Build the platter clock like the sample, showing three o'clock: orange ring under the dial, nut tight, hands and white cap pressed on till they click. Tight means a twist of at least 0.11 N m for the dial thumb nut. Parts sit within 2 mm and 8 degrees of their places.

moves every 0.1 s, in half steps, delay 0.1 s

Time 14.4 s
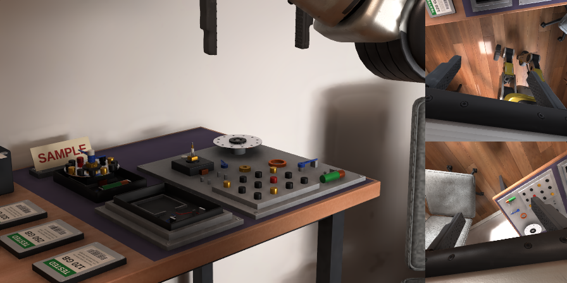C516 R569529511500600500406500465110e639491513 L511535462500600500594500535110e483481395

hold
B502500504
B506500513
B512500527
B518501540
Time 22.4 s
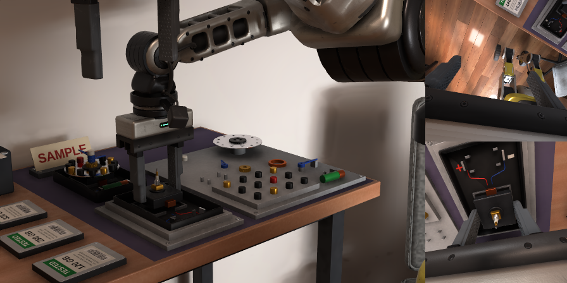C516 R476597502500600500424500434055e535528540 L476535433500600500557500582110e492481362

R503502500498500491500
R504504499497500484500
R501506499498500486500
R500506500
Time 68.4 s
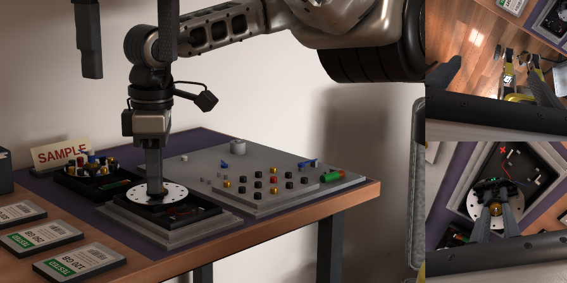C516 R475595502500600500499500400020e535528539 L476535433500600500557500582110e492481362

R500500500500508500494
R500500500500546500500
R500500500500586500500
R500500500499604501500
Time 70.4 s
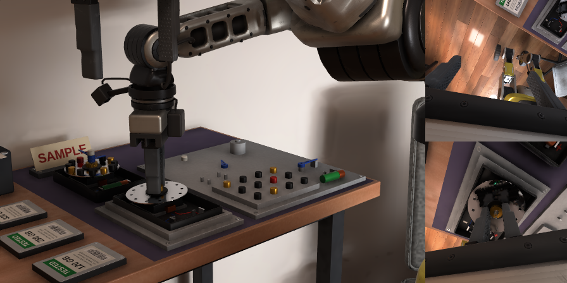C516 R475595502500600501532499595020e535528539 L476535433500600500557500582110e491481362

R499500499500610500500e500494500
R500500497499610501500
R499500496500610503500
R497500497500610503500
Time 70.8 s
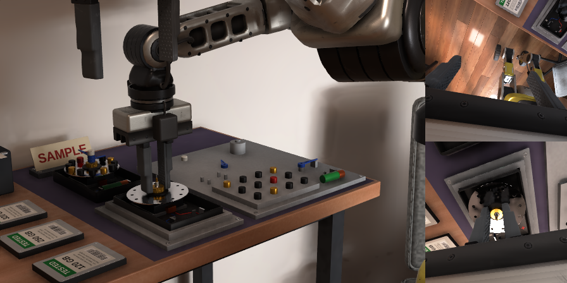C516 R475595502501600500586499551021e535528539 L477535433500600500557500582110e492481362

R497500497499602501500
R496500498499564501500
R496500498500524500500
hold
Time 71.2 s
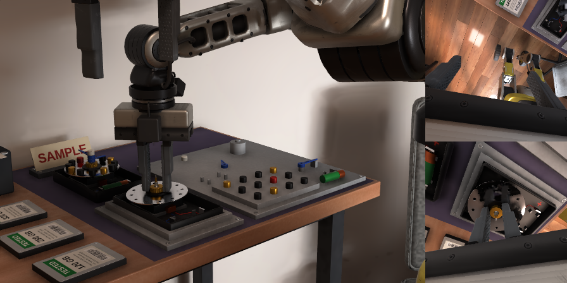C516 R475595502501600500599499485020e535528539 L477535433500600500557500582110e492481362

hold
R496500498500498503500
R496500498500496503500
hold
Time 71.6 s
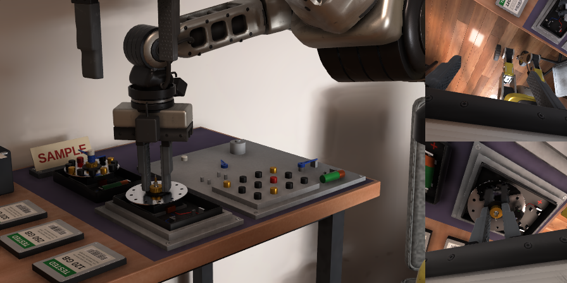C516 R475595502501600501599499484020e535528539 L477535433500600500557500582110e492481362

R496500498499496501510
R496500498499498501508
hold
hold
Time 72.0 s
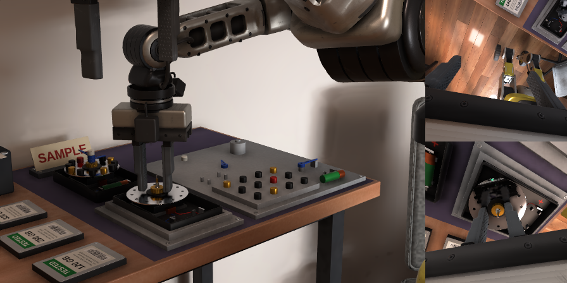C516 R475595501501600500599499485028e535528539 L476535433500600500557500582110e492481362

hold
hold
hold
R500494500
R503484503500498500500
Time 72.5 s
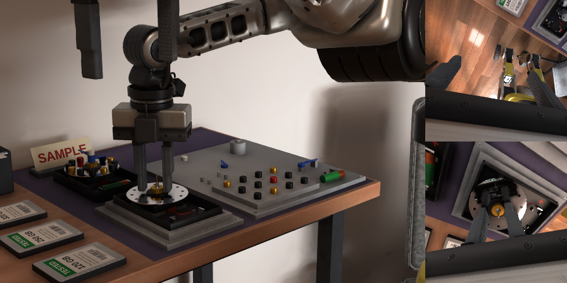C516 R475595502500600500599500485028e535528539 L476535433500600500557500582110e492481362

R514462507500490500500
R530444513500482500532
R555446526500478500500
R576460534500474500500
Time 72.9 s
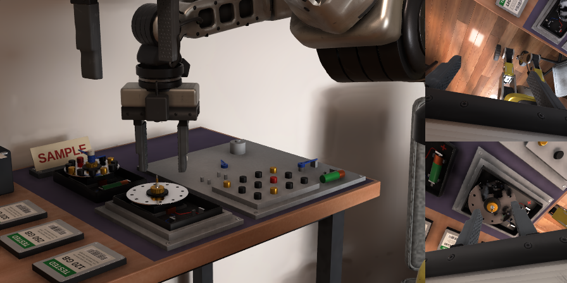C516 R479586504500600500600500494060e537524543 L476535433500600500557500582110e492481362

R588478540500472500500
R592492541500474500500
R594502540499474499500
R594508540500474497500
